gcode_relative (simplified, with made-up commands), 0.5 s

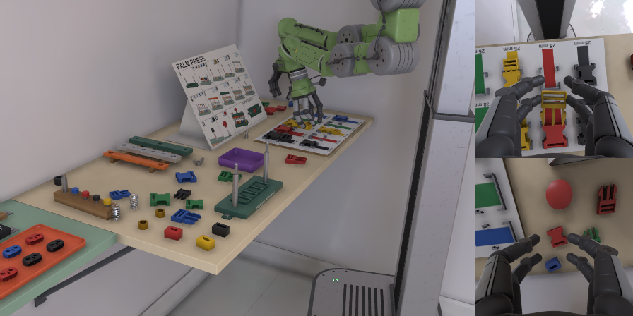R 423 -444 66, 0 0 -100, 93 -37 0, 42, tips 18 -29 147, 18 29 147, -18 29 147, -18 -29 146. L 286 -124 66, -35 14 -93, 38 93 0, 29, tips 19 23 147, 18 -22 147, -18 -27 147, -18 27 147. Base. Camera 181 1737 657, 18 -91 -37, -98 -20 4

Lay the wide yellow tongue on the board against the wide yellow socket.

T1 G91 G1 X0.4 Y-0.1 Z-0.2 A0.0 B0.0 C0.0 S42.4
T2 G91 G1 X0.4 Y-0.2 Z-0.2 A0.0 B0.0 C0.0 S29.2
T2 M100 (middle) 0.0 3.2 -2.1
T2 M100 (ring) 0.0 -3.0 -2.0
M100 (base) -4.2 -68.1 6.7
